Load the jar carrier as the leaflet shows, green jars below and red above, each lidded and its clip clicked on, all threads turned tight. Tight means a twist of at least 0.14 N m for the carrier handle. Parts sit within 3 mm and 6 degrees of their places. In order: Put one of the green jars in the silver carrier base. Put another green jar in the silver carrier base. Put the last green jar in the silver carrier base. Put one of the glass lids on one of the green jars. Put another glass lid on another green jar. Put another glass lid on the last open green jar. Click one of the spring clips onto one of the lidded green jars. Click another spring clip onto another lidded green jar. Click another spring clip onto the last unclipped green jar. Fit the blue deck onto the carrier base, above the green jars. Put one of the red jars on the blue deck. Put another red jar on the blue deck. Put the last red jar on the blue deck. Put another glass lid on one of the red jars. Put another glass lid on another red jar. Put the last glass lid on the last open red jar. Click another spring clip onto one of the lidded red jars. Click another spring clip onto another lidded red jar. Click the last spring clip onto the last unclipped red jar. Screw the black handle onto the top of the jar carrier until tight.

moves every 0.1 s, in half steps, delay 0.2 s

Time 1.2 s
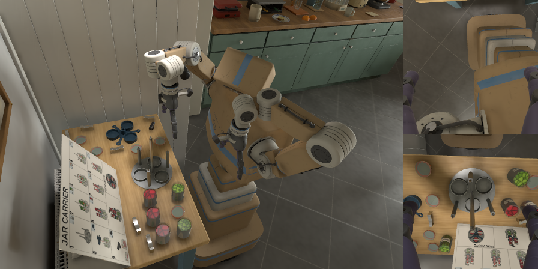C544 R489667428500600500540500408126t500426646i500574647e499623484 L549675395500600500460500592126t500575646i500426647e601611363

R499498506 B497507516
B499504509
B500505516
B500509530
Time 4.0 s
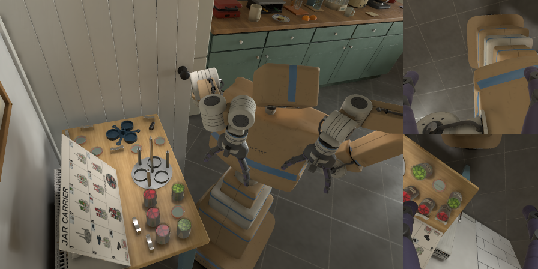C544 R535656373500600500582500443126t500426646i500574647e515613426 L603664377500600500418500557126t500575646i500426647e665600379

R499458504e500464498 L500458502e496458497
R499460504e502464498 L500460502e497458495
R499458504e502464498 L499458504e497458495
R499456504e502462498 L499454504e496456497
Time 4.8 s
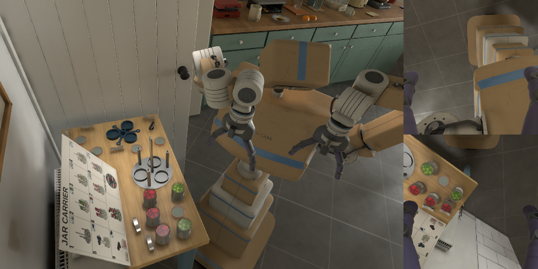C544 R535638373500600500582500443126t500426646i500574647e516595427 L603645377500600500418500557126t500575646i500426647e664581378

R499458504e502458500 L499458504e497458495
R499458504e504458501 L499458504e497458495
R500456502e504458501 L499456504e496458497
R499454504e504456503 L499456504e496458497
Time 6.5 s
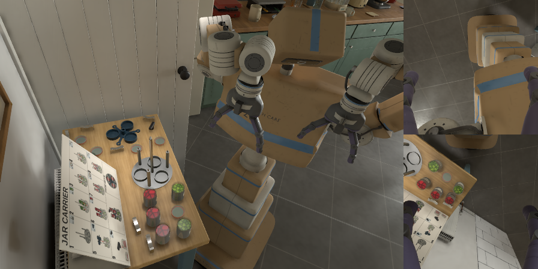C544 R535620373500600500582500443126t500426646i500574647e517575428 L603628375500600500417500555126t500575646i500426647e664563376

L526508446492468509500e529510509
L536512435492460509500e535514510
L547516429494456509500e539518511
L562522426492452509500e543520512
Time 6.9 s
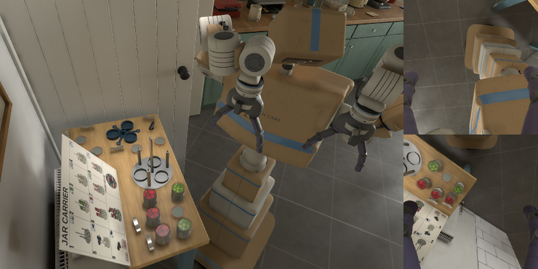C544 R535620373500600500582500443126t500426646i500574647e517575428 L609630363494600496406495534126t500575646i500426647e671565378

L574530428493450507500e545524512
L587540434495448505500e547530512
L595550446498450502500e547534510
L599558459500452500500e545538508
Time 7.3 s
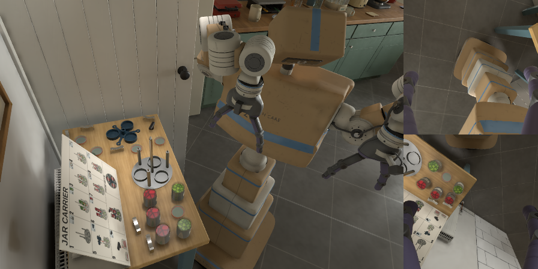C544 R535620373500600500582500443126t500426646i500574647e517574428 L624637346490599491401490498126t500575646i500426647e682571380

L596564473503456496500e541538507
L590568488505460495500e536538504
L583570501507464493500e534538502
L575568511507470493500e531538499
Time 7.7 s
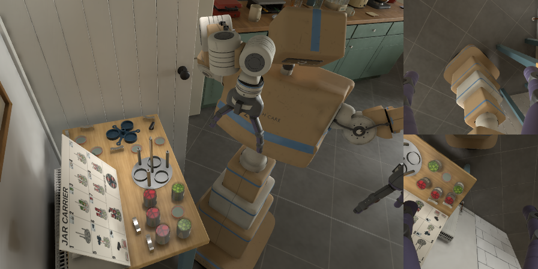C544 R535620373500600500582500443126t500426646i500574647e517575429 L642649339492599491405490470126t500575646i500426647e692580381

L564562520510476492500
L551554523510482492500
L537542521507488493500
L527532519505492495500
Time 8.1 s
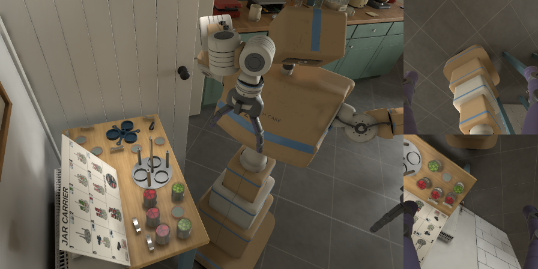C544 R535620373500600500582500443126t500426646i500574647e517574429 L659666342498600498414497449126t500575646i500426647e698588382

L518520515503494496500e507518495
L506508509
L503500507500500498500
hold
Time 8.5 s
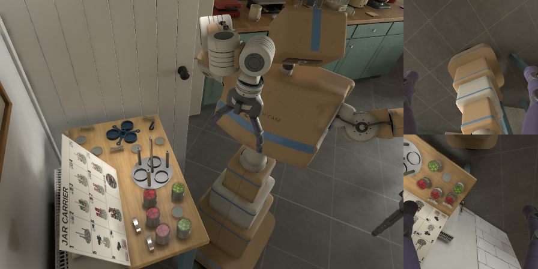C544 R535620373500600500582500443126t500426646i500574647e517575429 L663671344500600501416500445126t500575646i500426647e700591382

L500496502
hold
L497498504
L491502503501500504500
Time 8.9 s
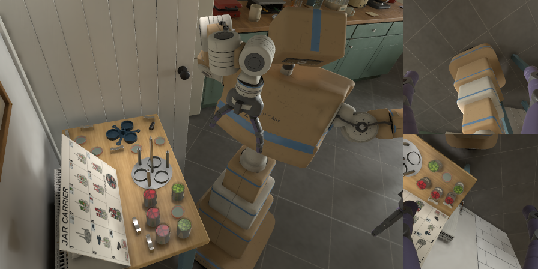C544 R535620373500600500582500443126t500426646i500574647e517574429 L663671345501600501416501445126t500575646i500426647e700591382

L481508503503502509500e508522487
L469516505503504515500e513536482
L452524506506506521500e515550474
L436528505509508528500e514564466
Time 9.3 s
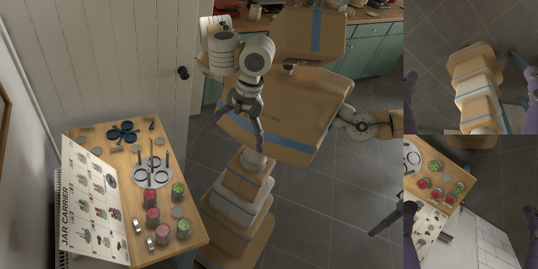C544 R535620373500600500582500443126t500426646i500574647e517574429 L659674345494600503416497447126t500575646i500426647e701595379

L418528506510512532500e510576455
L399524506510518534500e498580441
L384518510510524536500e486580432
L376508514510530536500e473580424
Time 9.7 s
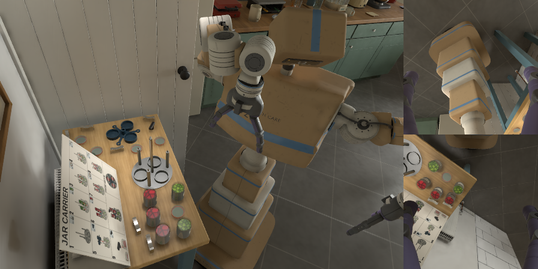C544 R535620373500600500582500443126t500426646i500574647e517575429 L641680346473595512413481454126t500575646i500426647e703611370

L370498521507536532500e452568414
L367488529503544527500e431550408
L372480536500548520500e413526407
L385474540498548514500e401500417
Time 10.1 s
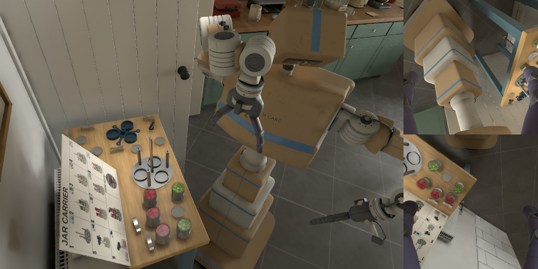C544 R535620373500600500582500443126t500426646i500574647e517575429 L613681350457586528410463476126t500575646i500426647e692626351

L399472543491548506500e394476424
L415472544484548501500e389452439
L432476537479544494500e390436454
L450480528475540489500e393422475
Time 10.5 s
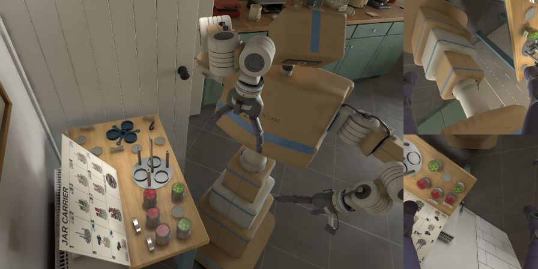C544 R535620373500600500582500443126t500426646i500574647e517575429 L591676358465586537410458512126t500575646i500426647e669621334

L464486518472534485500e400414492
L476486508469530482500e409410508
L486486498467522482500e421412522
L494488491468516484500e438422529
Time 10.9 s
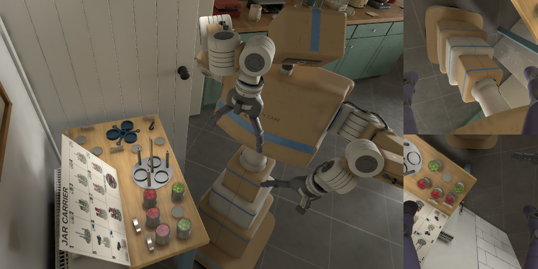C544 R535620373500600500582500443126t500426646i500574647e517574429 L583673362484595526414474544126t500575646i500426647e646602332

L497488485472512487500e447434533
L499488484476510488500e458448531
L501488486481506491500e466460529
L501492492487502494500e478476518
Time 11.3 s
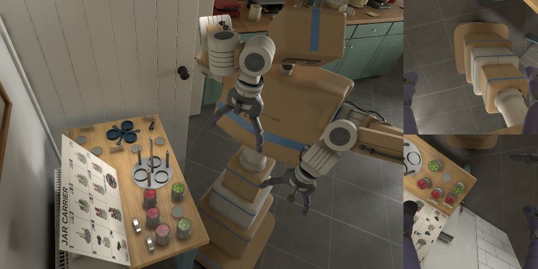C544 R535620373500600500582500443126t500426646i500574647e517574429 L582671357497600506417494556126t500575646i500426647e635587339

L500494498492502497500
hold
hold
hold
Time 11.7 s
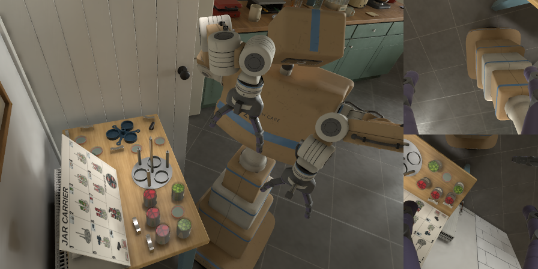C544 R535620373500600500582500443126t500426646i500574647e517575429 L582670356500600500418500557126t500575646i500426647e632584341

hold
hold
L501496506
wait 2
L499496504
R501500504500502498500
R506502503501506494500
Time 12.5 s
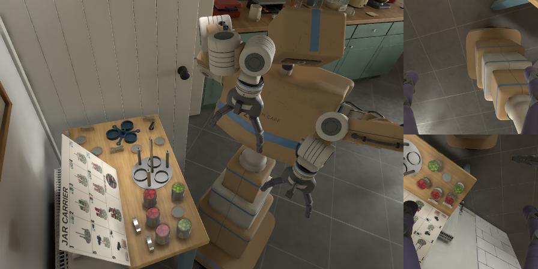C544 R535620373500600500582500443126t500426646i500574647e517574429 L583670356500600500418500558126t500575646i500426647e632584341

R512506500504514489500
R521512496507524481500e487508494
R528516491509532473500e485508495
R531518483510542469500e479510492
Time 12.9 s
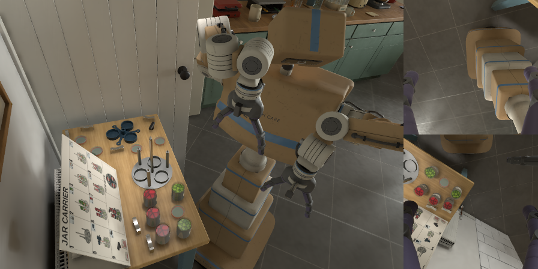C544 R539622372511599504574494432126t500426646i500574647e516575428 L583670356500600500418500557126t500575646i500426647e632584341

R531520473512552466500e474514489
R527524462515558464500e469518490
R519530451515568464500e467520490
R506538444516574468500e465522492
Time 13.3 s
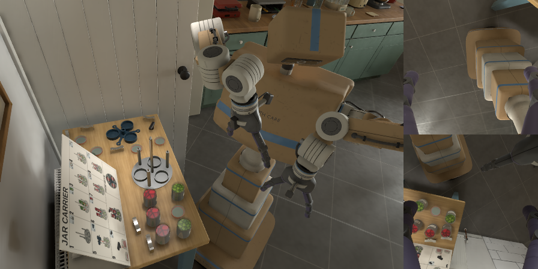C544 R546626366534594505545489411126t500426646i500574647e511578426 L583670356500600500418500558126t500575646i500426647e632584341

R488550441517580473500e463522491
R470564442518582481500e463524493
R448574450518582489500e463524493
R431590467522582500500e464526496
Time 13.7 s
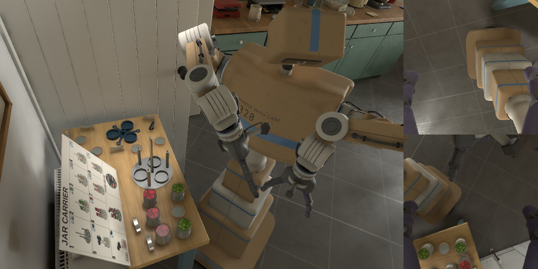C544 R544637352552585493488499401126t500426646i500574647e504583424 L583670356500600500418500558126t500575646i500426647e632583341

R417598487523580508500e464528496
R409600508523572516500e468528496
R403596529526562523500e474526495
R404590548528556527500e477526494
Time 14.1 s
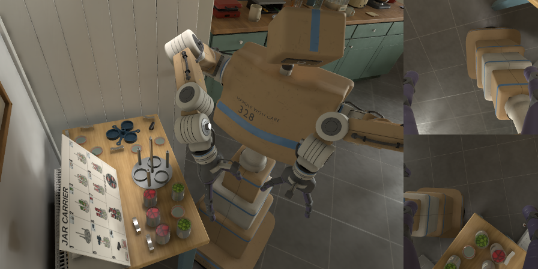C544 R527659348541589481436513425126t500425646i500574647e495589424 L583670356500600500418500558126t500575646i500426647e633584341

R410576561527548529500e481526494
R417564568525538531500e485524495
R427548568523530529500e489520494
R438536564520524526500e491518494
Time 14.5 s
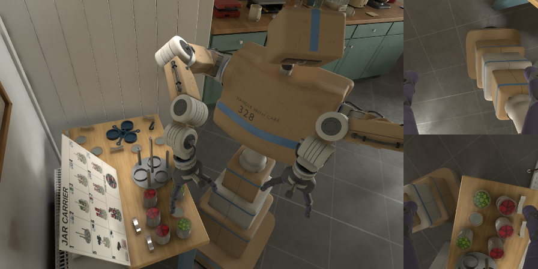C544 R505678361514598490410509457126t500426646i500574647e490594424 L583670356500600500418500558126t500575646i500426647e633584341

R454524553516516521500e497514493
R469514537512510514500e501512492
R484504521506506509500
hold
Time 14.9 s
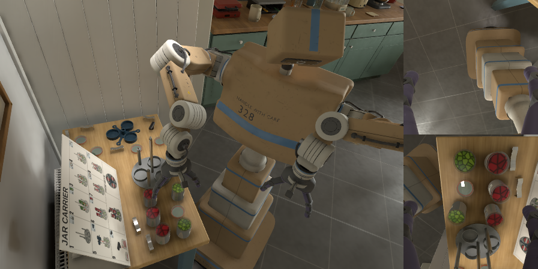C544 R496682370502600499405501468126t500426646i500574647e487596424 L582670356500600500418500557126t500575646i500426647e632583341

hold
hold
hold
hold
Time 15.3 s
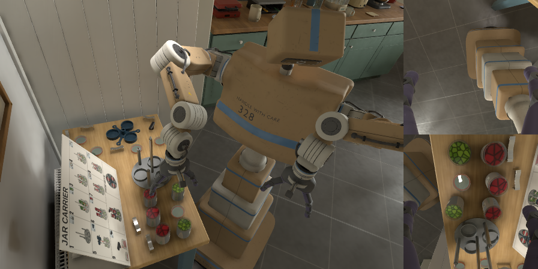C544 R495683371500600500405500469126t500426646i500574647e487596424 L583670356500600500418500558126t500575646i500426647e632584341

R501496506
hold
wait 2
R503502529
R506508558
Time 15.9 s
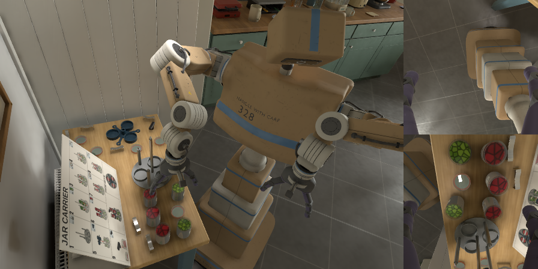C544 R495682371500600500405500469126t500426646i500574647e487596424 L583670356500600500418500558126t500575646i500426647e632584341

R506518580
R506532589
R506550580502500498500
R506562566
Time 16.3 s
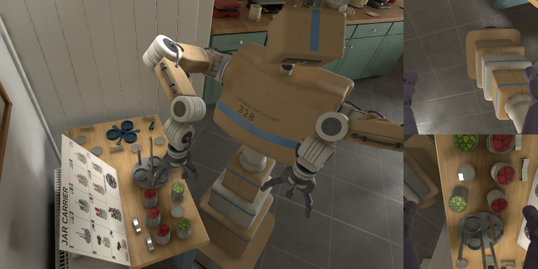C544 R497687386499600499405499469126t500425646i500574647e476596433 L583670356500600500418500558126t500575646i500426647e633584341

R505560541
R502550521
R503530509
hold
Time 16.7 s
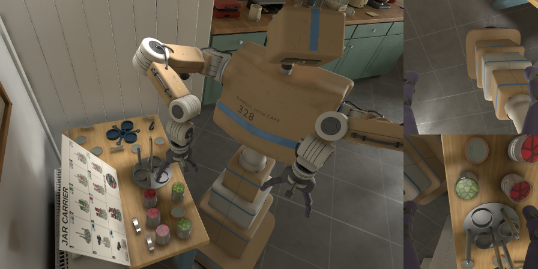C544 R497699395500600500405500469126t500425646i500574647e470604434 L582670356500600500418500557126t500575646i500426647e632584341

hold
hold
hold
hold
hold
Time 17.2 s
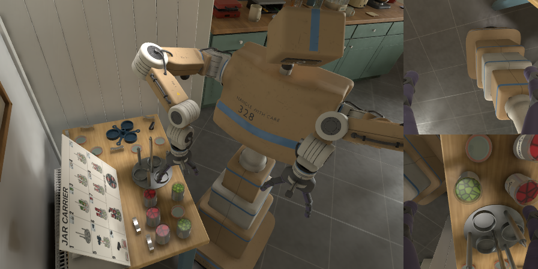C544 R498701396500600500405500469126t500425646i500574647e470605434 L582670356500600500418500558126t500575646i500426647e632584341

R500498500
hold
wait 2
R508516514500498500500t500512500i500488500
R515534521500496500500
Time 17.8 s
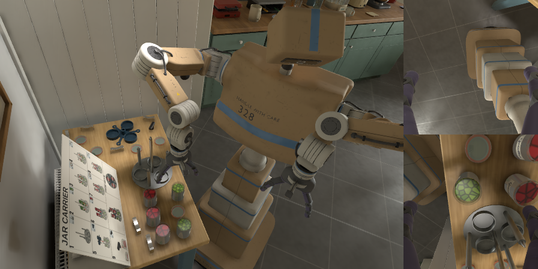C544 R498702395500600500405500469126t500426646i500573647e470605434 L582670356500600500418500558126t500575646i500426647e632584341

R511544516500496500500t500511500i500489500
R506546509498496500500t500507499i500490499
R503530507t500506500i500489500
Rt500505500i500489500
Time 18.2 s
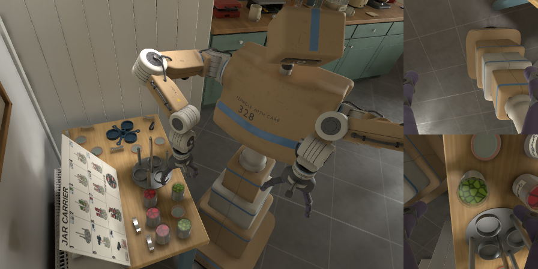C544 R499711398500600500406500466103t500440646i500559647e470611432 L582670356500600500418500558126t500575646i500426647e632584341

R502498502500500500500t500506500i500488500
Rt500507500i500489500
Rt500508500i500496500
Rt500508500i500495500
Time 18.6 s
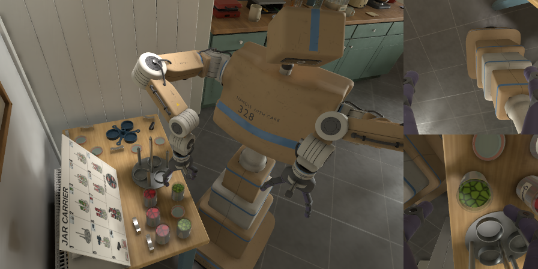C544 R500712398500600500406500466079t500448646i500544647e470612432 L582670356500600500418500558126t500575646i500426647e632584341

Rt500508500
Rt500504500i500499500
Rt500506500i500484498
Rt500503500i500499500
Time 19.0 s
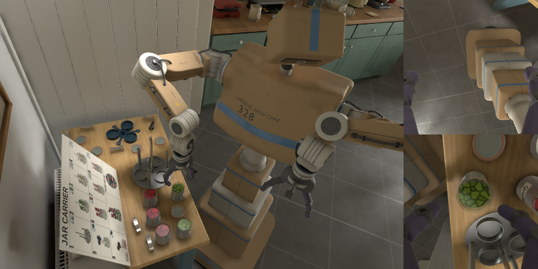C544 R500712398500600500406500466068t500456646i500541647e470612432 L582670356500600500418500557126t500575646i500426647e632584341

Rt500509499i500487498
Rt500501500i500506501
Rt500499500
Ri500508501
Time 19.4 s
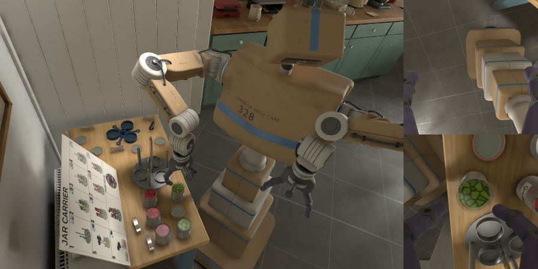C544 R500712398500600500406500466055t500462646i500534646e470612432 L582670356500600500418500558126t500575646i500426647e632584341

hold
R500500500
R497514495
R493530493
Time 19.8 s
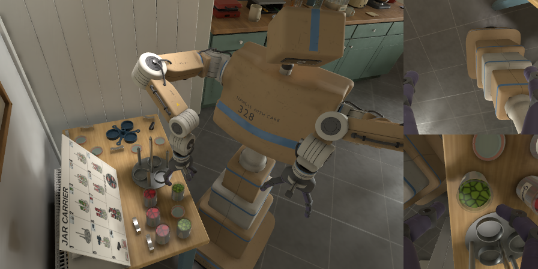C544 R499713398500600500406500466063t500460646i500540647e470612432 L582670356500600500418500558126t500575646i500426647e632584341

R495538495
R498538500
R502528502
R501518504
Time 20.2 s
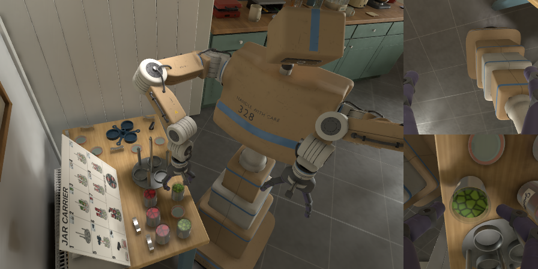C544 R498721397500600501406501466063t500460646i500540647e470618430 L582670356500600500418500558126t500575646i500426647e632584341

R501508504
hold
hold
hold
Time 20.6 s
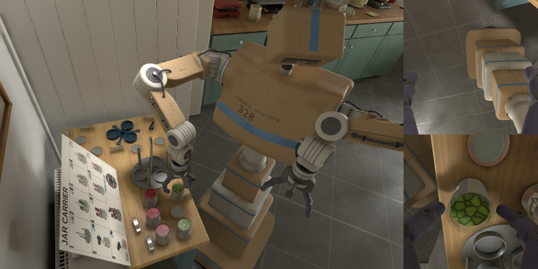C544 R499723397500600500406500466063t500460646i500540647e470620429 L582670356500600500418500557126t500575646i500426647e632584341

Rt500505500i500495500
hold
Rt500505500i500495500
Rt500505500i500495500
Rt500505500i500495500
Rt500501500i500495500
